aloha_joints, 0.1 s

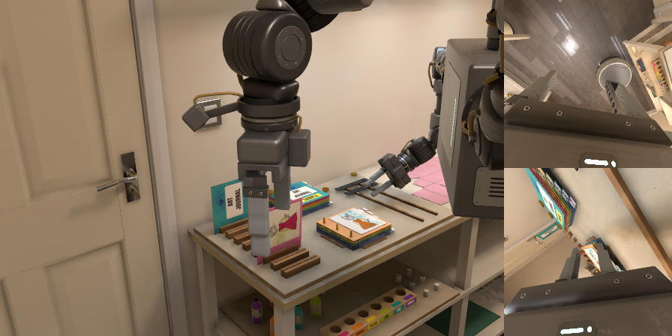R joints 8 88 -97 101 50 21 -12, 287 -508 869, 73 47 -50, -56 -2 -83, 31. L joints -7 134 10 112 -70 39 126, 383 501 1247, 0 0 -100, 0 -100 0, 110. Torso joints 811. Base. Camera 258 1029 1521, 25 -90 -35, -97 -25 -4
[-0.130, 2.334, 0.173, 1.953, -1.229, 0.687, 2.197, 1.00, 0.136, 1.539, -1.690, 1.755, 0.877, 0.359, -0.204, 0.28, 0.811, 0.000, 0.000, 0.000]

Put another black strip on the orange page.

[-0.129, 2.334, 0.173, 1.953, -1.230, 0.687, 2.197, 1.00, 0.169, 1.605, -1.654, 1.819, 0.728, 0.244, -0.107, 0.28, 0.811, 0.000, 0.000, 0.000]
